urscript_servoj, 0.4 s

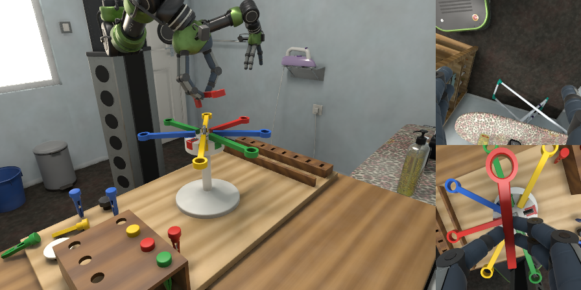R joints 39 -12 127 44 -98 98, 394 -368 303, 22 -11 -97, -62 -78 -5, 6, tips 0 -11 145, 12 12 146, -12 11 146. L joints 21 -19 126 -33 -85 -125, 330 382 260, 0 0 -100, 17 99 0, 126, tips 0 75 145, 12 -74 147, -12 -74 147. Torso joints 842. Base. Camera 655 -944 449, -34 85 -41, 93 36 -3
servoj([0.6801, -0.2168, 2.2139, 0.7597, -1.7020, 1.7029]) # right
rq_move(243) # right
set_thumb([0.000, -0.011, 0.145]) # right
set_index([0.012, 0.012, 0.146]) # right
set_middle([-0.012, 0.011, 0.146]) # right
servoj([0.3720, -0.3263, 2.2038, -0.5829, -1.4854, -2.1771]) # left
rq_move(0) # left
set_thumb([0.000, 0.075, 0.145]) # left
set_index([0.012, -0.074, 0.147]) # left
set_middle([-0.012, -0.074, 0.147]) # left
set_torso([0.842])
set_base([0.000, 0.000, 0.0000])

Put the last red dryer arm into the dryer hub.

servoj([0.7179, -0.1617, 2.1705, 0.3766, -1.4560, 2.5798]) # right
rq_move(255) # right
set_thumb([0.000, 0.007, 0.135]) # right
set_index([0.012, -0.004, 0.139]) # right
set_middle([-0.012, -0.006, 0.138]) # right
set_base([0.000, 0.000, 0.0001])
